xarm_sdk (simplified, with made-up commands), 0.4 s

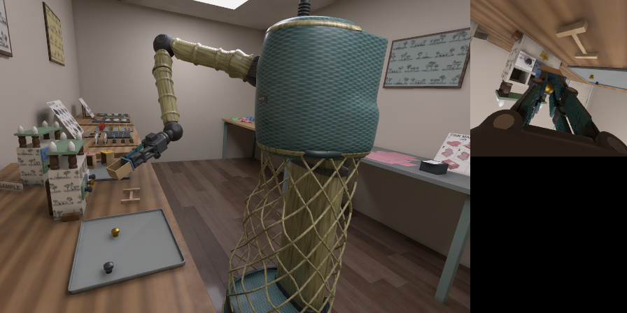R 649 -172 128, 78 50 -38, -56 82 -7, 15. Base. Camera 719 800 394, -45 -86 -25, -89 45 6
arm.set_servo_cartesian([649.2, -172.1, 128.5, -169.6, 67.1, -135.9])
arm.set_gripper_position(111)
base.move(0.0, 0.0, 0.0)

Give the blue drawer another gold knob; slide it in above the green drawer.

arm.set_servo_cartesian([656.2, -118.1, 127.8, -164.3, 76.9, -145.6])
arm.set_gripper_position(1)
